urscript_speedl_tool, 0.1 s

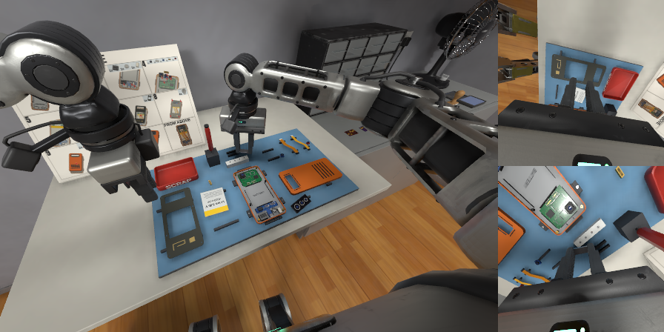R -14 352 393, 0 100 1, -99 0 10, 25. L -182 271 190, 0 100 0, -40 0 92, 19. Base. Head -15 47. Camera 410, 0 74 68, 100 0 0

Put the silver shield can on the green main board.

speedl(in_tool([0.212, -0.011, 0.015, -0.01, 0.00, -1.35]), a=5) # right
rq_move(208) # right
speedl(in_tool([0.000, 0.000, 0.000, 0.00, 0.00, 0.00]), a=5) # left
rq_move(212) # left
set_base([0.000, 0.000, 0.00])
set_head([0.00, 0.00])
